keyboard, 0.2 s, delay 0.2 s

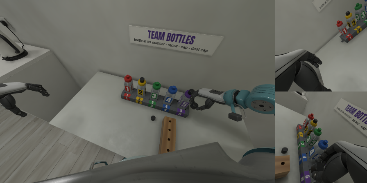R 295 412 239, -11 99 1, -45 -6 89, 23, tips 15 26 124, 21 64 125, 4 64 125. L -428 330 198, 0 100 0, -26 0 -96, 85, tips 15 3 124, 21 -97 125, 4 -97 125. Base. Camera 623, 0 78 62, 100 0 0

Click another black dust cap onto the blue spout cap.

R> a22 r12 w38 l2 x15 thumb -1 -3 1 index 0 2 1 middle 0 2 1 L> x1
